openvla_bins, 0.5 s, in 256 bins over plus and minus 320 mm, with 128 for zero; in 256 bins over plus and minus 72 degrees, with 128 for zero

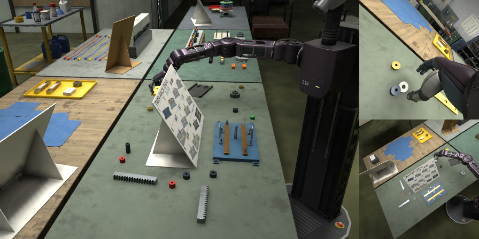R -103 -142 1703, 2 89 46, -99 -4 13, 55, tips 13 5 105, 20 73 105, 6 74 105, -8 34 55, -18 33 50. Base. Camera 739, -2 -89 -46

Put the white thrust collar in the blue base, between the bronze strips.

128 137 133 128 128 128 114 128 130 128 128 128 128 128 128 128 128 128 128 128 128 128 128 128 128
